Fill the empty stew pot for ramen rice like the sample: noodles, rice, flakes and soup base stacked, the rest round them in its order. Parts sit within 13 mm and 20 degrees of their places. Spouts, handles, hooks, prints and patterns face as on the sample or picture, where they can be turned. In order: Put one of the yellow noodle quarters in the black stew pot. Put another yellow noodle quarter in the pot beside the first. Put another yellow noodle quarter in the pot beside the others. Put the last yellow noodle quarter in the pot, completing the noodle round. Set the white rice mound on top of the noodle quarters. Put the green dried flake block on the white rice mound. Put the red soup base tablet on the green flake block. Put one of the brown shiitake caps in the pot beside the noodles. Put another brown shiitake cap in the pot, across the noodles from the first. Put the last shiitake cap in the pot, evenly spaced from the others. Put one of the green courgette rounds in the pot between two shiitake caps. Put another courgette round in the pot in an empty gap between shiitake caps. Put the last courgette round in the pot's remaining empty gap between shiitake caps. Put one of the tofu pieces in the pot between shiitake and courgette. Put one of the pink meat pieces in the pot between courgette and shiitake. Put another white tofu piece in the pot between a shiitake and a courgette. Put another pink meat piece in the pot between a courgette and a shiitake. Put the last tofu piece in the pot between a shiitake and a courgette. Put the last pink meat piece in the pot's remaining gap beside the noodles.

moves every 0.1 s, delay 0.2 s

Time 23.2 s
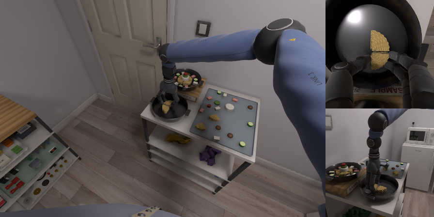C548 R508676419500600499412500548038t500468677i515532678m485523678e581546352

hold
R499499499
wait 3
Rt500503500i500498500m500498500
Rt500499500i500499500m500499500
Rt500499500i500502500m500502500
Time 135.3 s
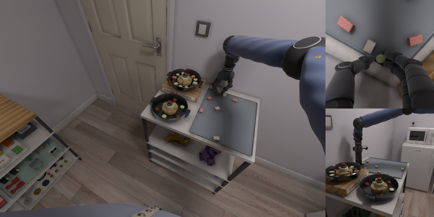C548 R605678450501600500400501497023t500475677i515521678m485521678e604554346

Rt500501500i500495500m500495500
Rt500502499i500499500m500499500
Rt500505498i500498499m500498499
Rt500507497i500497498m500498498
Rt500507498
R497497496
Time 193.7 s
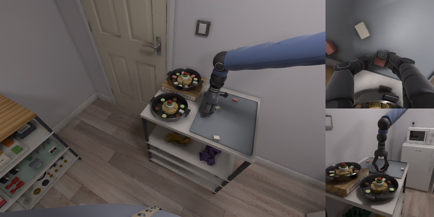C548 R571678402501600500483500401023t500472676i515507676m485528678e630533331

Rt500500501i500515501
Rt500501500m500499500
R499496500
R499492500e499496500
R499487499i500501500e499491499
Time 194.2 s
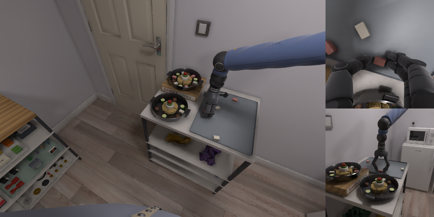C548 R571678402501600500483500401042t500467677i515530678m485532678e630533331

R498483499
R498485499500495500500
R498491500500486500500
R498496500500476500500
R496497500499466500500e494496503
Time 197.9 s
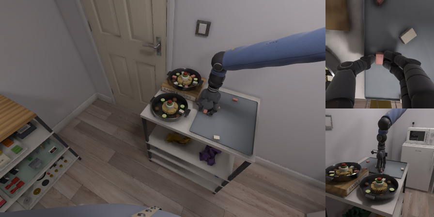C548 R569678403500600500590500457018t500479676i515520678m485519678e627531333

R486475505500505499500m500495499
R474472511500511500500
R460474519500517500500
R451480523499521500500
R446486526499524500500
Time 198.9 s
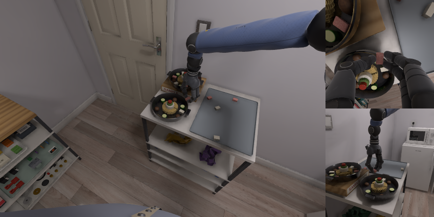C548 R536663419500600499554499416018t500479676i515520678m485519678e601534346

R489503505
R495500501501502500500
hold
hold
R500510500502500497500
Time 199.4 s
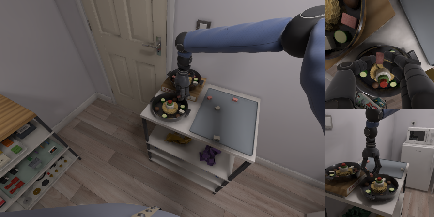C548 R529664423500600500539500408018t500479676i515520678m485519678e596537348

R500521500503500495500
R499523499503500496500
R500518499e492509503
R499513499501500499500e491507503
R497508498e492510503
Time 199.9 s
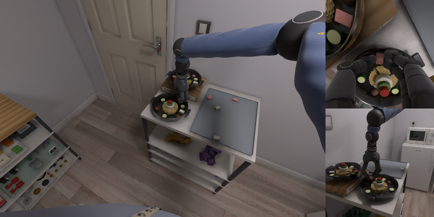C548 R529672424505600503539501408018t500479676i515520678m485519678e593541349

R498505498
R499503499
hold
hold
hold
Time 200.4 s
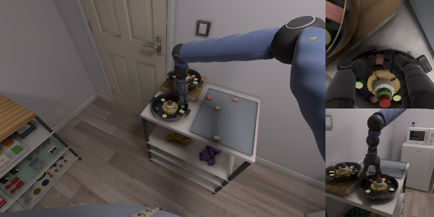C548 R529677423505600504539501408018t500479676i515520678m485519678e592543349

Rt500502499i500498499m500498499
Rt500499500i500499500m500499500
Rt500498500i500502500m500502500
Rt500498500i500503500m500503500
Rt500498500i500503500m500503500
R499499499
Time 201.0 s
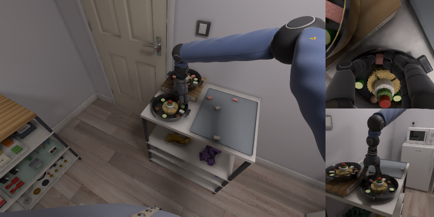C548 R529677423505600504539501408021t500477676i515521678m485521678e592543349

R499495499t500500499i500502500
R499487499t500501500i500502500
R501477499
R505468498m500501500
R518468495499501500500t500499500
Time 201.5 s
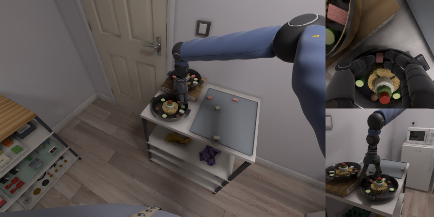C548 R529672423506600504539502408024t500476676i515524678m485523678e593540349

R537476492498501501500
R551486489498501502500
R557492489498501503500i500499500e545493481
R557496488497502503500
R557498488497502503500
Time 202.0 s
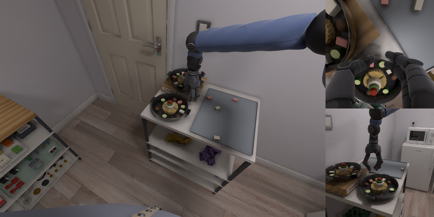C548 R549661419503600502537501407025t500476676i515524678m485523678e611532341

R556500489499502502500
R555503488500502500500
R551505488500502499500
R545506490499502500500
R535507492499502500500e517505489
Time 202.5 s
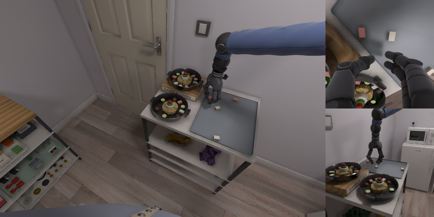C548 R578663413500600500534500406025t500476676i515523678m485523678e632532329

R525507495e511505493
R513504497e505504497
R505502498
hold
hold
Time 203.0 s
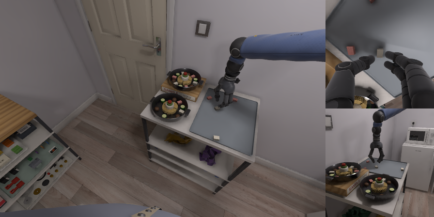C548 R590666411500600499532499405025t500476676i515523678m485523678e639533325

hold
R498508499t500496501i500504500m500503500
R498518499
R498522499t500497500i500503500
R498519499
R499514499
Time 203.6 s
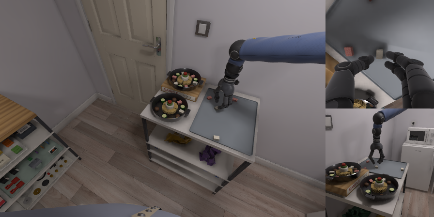C548 R590671411500600499532499405031t500472677i515526678m485526679e638537326

R499509499
R499504499501500500500
hold
hold
hold
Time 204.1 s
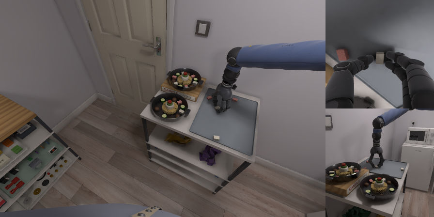C548 R590678410500600499532500405032t500472676i515526678m485526679e638540326

Rt500505500i500495500m500494500
hold
Rt500505500i500495500m500494500
Rt500505500i500495500m500494499
Rt500505500i500495500m500494499
Rt500499500i500498500m500499500
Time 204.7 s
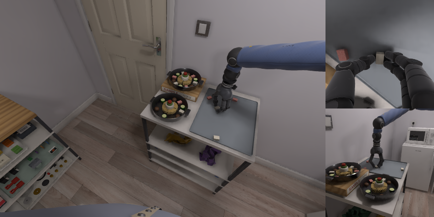C548 R590678410500600500532500405021t500477676i515521678m485520679e638540326

Rt500503499i500498499m500498499
Rt500504498i500497498m500497498
R495496499500499500500t500505499i500497499m500496499
R489490498500498500500
R479483497500497499500t500504499
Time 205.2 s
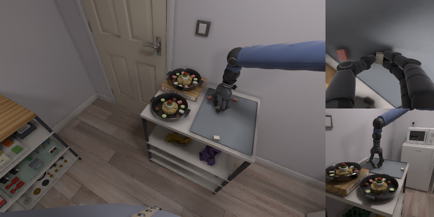C548 R590677410500600500533500406018t500479676i515519678m485518678e638540326

R469477496500495499500
R459474495500494500500e483486510
R451472494500494500500e477483513
R446472494499494500500
R442474494499493500500
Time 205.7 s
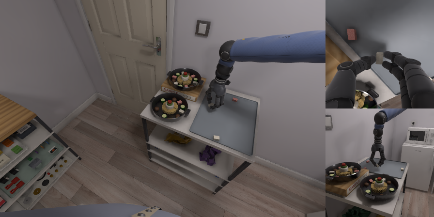C548 R573666409500600500541500409016t500479677i515519678m485518678e631532330

R441478493500493500500
R441482492500494500500
R440484493500494500500
R439487493499494500500e462495517
R438490493499494500500e460497517
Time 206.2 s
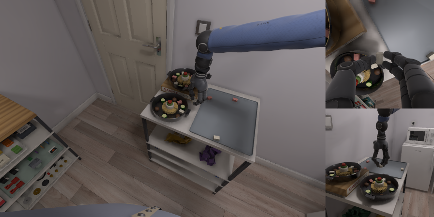C548 R542655405501600500551500414016t500479677i515519678m485518678e616526338

R439494493500494500500e460500516
R439501493500494501500e458504516
R439507492500494501500e456510516
R444513493500494500500
R452519494500493500500
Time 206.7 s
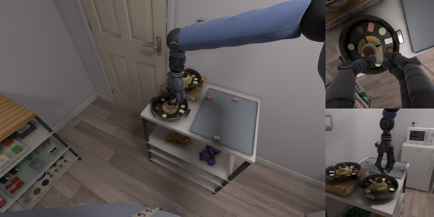C548 R511654402500600499561499420016t500479677i515519678m485518678e593526347

R465520496500494501500
R477518496500496501500
R487512498501498500500
R495505498501499500500
hold
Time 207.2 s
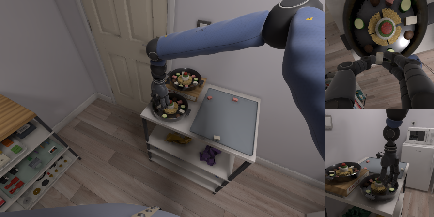C548 R494663400501600499567499426016t500479677i515519678m485517678e579533351

hold
hold
R500510500498499503500
R501520501497498505500
R502523501497499505500
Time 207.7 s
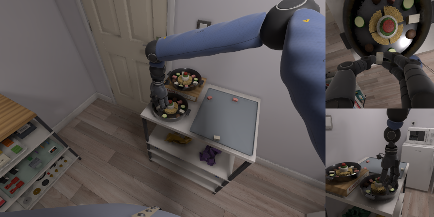C548 R494665400499600499568500427016t500479677i515519678m485517678e581535351

R502518500
R501513499
R500508500
R500505500
R500503500
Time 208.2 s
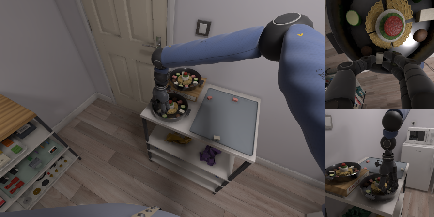C548 R495675401494600496569501427016t500479677i515519678m485517678e583542351

hold
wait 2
Rt500502499m500498499
Rt500499500i500499500m500499500
Rt500498500i500502500m500502500
Rt500497500i500503500m500503500
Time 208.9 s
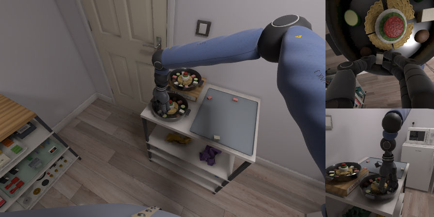C548 R495676401494600496569501427017t500479676i515519678m485517678e583543352

Ri500503500m500503500
hold
R499494499
R499485499i500501500
R504474499500501500500m500502500
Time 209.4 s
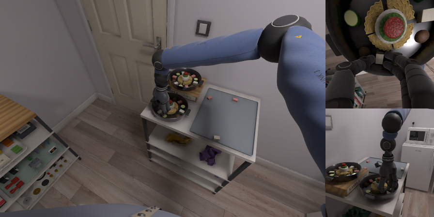C548 R495675401494600496569501427023t500476676i515522678m485521678e583543351

R513465499500504499500
R527461501500509499500e522475492
R542465503500513498500
R553473503500515498500
R559482504500516498500
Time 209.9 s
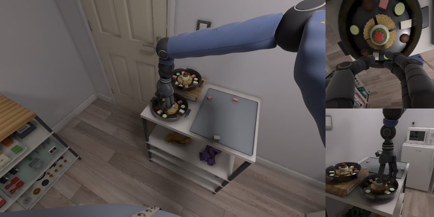C548 R506658402496600497560500420024t500476676i515522678m485522678e593531348

R561489505500517498500
R561494506500517497500
R561498507501516497500
R561500508501516497500e533500484
R561502508500516498500e531501484
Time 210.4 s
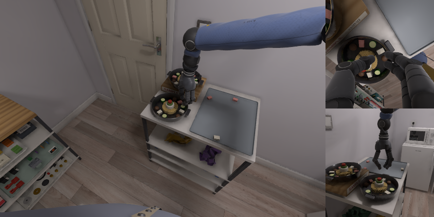C548 R538653405499600499533500406024t500476676i515522678m485523678e616528339

R561503509500516499500
R560505510500516499500
R560506511500516499500
R559507512500516500500
R560508514501517500500
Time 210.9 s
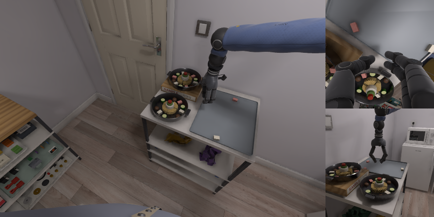C548 R571656410500600499504499400024t500476676i515522678m485523678e632531330

R559508515501517499500e515511491
R558508517500516499500e510511494
R556508520500516499500e505514498
R556510521501516499500e503516500
R553509523501516499500
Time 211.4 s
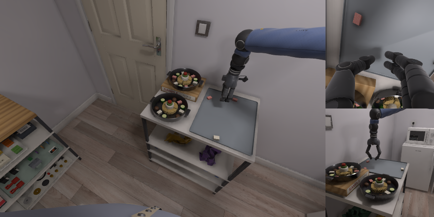C548 R603662419499600499473499404024t500476676i515522678m485523678e640537324

R546508523501516499500
R535506521501514499500
R523503517501511499500
R512500511501507499500
R504498505
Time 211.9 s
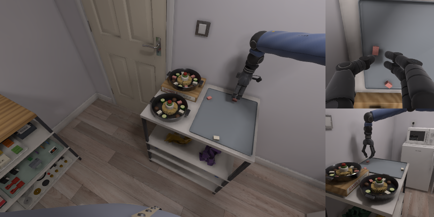C548 R625667430499600499449499414024t500476676i515522678m485523678e637545327

hold
hold
hold
hold
R498509498t500496500i500504500m500504500
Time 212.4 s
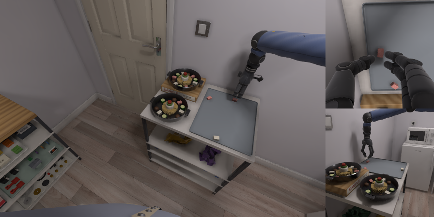C548 R627667431500600500447500415024t500476676i515522678m485523678e637545328

R498519498
R499523498
R499519498
R499514498500501499500
R498509499
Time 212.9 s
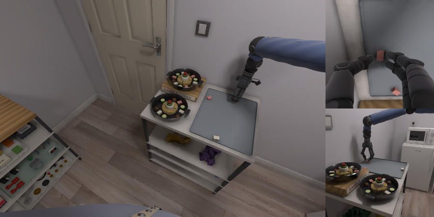C548 R627676431500600500447500415031t500472676i515526678m485526678e636550328

R498504499500500500500
hold
hold
hold
Rt500505500i500495500m500494500
